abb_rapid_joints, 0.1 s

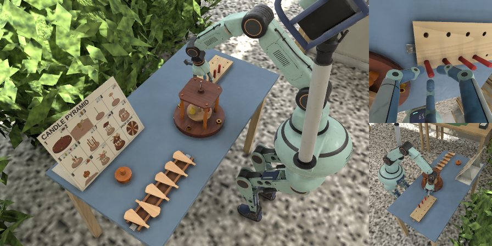R joints -2 35 90 -17 55 133, 492 -46 74, -14 -24 -96, -49 -83 28, 29, tips 0 -22 146, 20 12 146, -20 11 146. Torso joints 195. Base. Camera -79 1065 1186, 34 -55 -76, -84 -54 1
MoveAbsJ [-1.5,35.0,89.7,-17.3,54.6,133.2], vmax, fine, tool0;
g_MoveTo 29.2;
Set_thumb [0.0,-22.1,145.9];
Set_index [19.8,11.6,145.8];
Set_middle [-19.7,11.4,146.0];
Set_torso [194.6];
Set_base [0.0,0.0,0.0];

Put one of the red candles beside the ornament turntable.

MoveAbsJ [-1.5,35.2,89.9,-17.4,54.2,133.3], vmax, fine, tool0;
g_MoveTo 17.8;
Set_thumb [0.0,-16.2,143.8];
Set_index [12.4,7.4,142.6];
Set_middle [-11.7,6.7,142.9];
